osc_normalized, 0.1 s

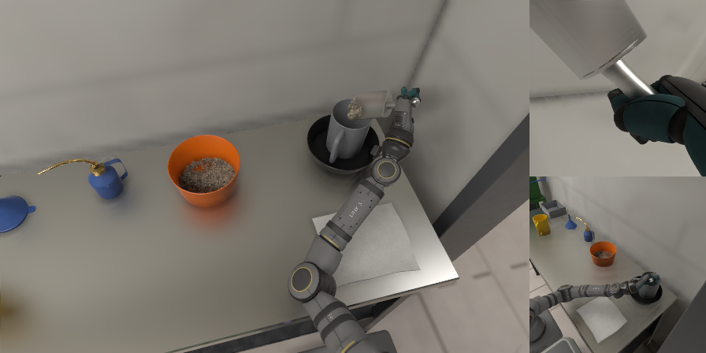R 630 -314 288, 45 -89 -7, 54 21 81, 0, tips 34 70 71, 16 34 53, 3 38 58. Camera 75 217 963, 52 -13 -84, -24 -97 0

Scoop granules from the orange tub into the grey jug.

[0.041, 0.039, 0.045, -0.091, 0.050, 0.028, 1.00, 0.000, 0.000, 0.000, 0.000, 0.000, 0.000, 0.000, 0.000, 0.000]
